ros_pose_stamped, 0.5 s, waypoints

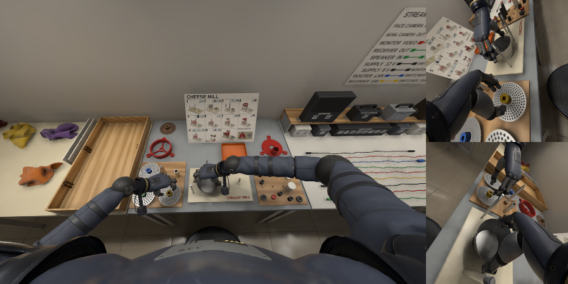R 389 31 910, -1 3 -100, 17 99 3, 96, tips 16 -16 120, 21 109 123, 4 98 125, -12 96 121, -28 97 106. L 343 218 919, 0 0 -100, -57 82 0, 40, tips 15 -19 124, 24 -74 125, 7 -75 125, -10 -40 66, -21 -39 59. Base. Head 0 54. Camera 123 0 1625, 58 0 -81, 0 -100 0
right_pose: {position: {x: 0.3887, y: 0.0305, z: 0.9104}, orientation: {x: -0.085, y: -0.996, z: -0.014, w: 0.007}}
right_gripper: {position: 0.0960}
right_thumb: {thumb_x: 0.0157, thumb_y: -0.0164, thumb_z: 0.1204}
right_index: {index_x: 0.0209, index_y: 0.1087, index_z: 0.1230}
right_middle: {middle_x: 0.0040, middle_y: 0.0977, middle_z: 0.1252}
right_ring: {ring_x: -0.0123, ring_y: 0.0965, ring_z: 0.1214}
right_little: {little_x: -0.0280, little_y: 0.0973, little_z: 0.1060}
left_pose: {position: {x: 0.3432, y: 0.2180, z: 0.9191}, orientation: {x: -0.301, y: 0.954, z: -0.001, w: 0.000}}
left_gripper: {position: 0.0402}
left_thumb: {thumb_x: 0.0149, thumb_y: -0.0190, thumb_z: 0.1242}
left_index: {index_x: 0.0237, index_y: -0.0738, index_z: 0.1253}
left_middle: {middle_x: 0.0065, middle_y: -0.0746, middle_z: 0.1252}
left_ring: {ring_x: -0.0099, ring_y: -0.0399, ring_z: 0.0662}
left_little: {little_x: -0.0210, little_y: -0.0395, little_z: 0.0595}
base: {forward: 0.0000, left: 0.0000, turn_left: 0.000}
head: {pan: 0.000, tilt: 0.948}

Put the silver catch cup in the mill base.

right_pose: {position: {x: 0.3888, y: 0.0307, z: 0.9084}, orientation: {x: -0.085, y: -0.996, z: -0.014, w: 0.007}}
right_thumb: {thumb_x: 0.0153, thumb_y: -0.0213, thumb_z: 0.1178}
right_index: {index_x: 0.0209, index_y: 0.1142, index_z: 0.1203}
right_middle: {middle_x: 0.0040, middle_y: 0.1029, middle_z: 0.1253}
right_ring: {ring_x: -0.0124, ring_y: 0.1016, ring_z: 0.1214}
right_little: {little_x: -0.0281, little_y: 0.1012, little_z: 0.1044}
left_pose: {position: {x: 0.3398, y: 0.2176, z: 0.8882}, orientation: {x: -0.302, y: 0.953, z: 0.000, w: 0.001}}
left_gripper: {position: 0.0254}
left_thumb: {thumb_x: 0.0150, thumb_y: -0.0265, thumb_z: 0.1242}
left_index: {index_x: 0.0237, index_y: -0.0651, index_z: 0.1253}
left_middle: {middle_x: 0.0065, middle_y: -0.0658, middle_z: 0.1252}
left_ring: {ring_x: -0.0099, ring_y: -0.0400, ring_z: 0.0664}
left_little: {little_x: -0.0215, little_y: -0.0385, little_z: 0.0602}
base: {forward: 0.0004, left: 0.0000, turn_left: 0.000}
head: {pan: -0.005, tilt: 0.947}
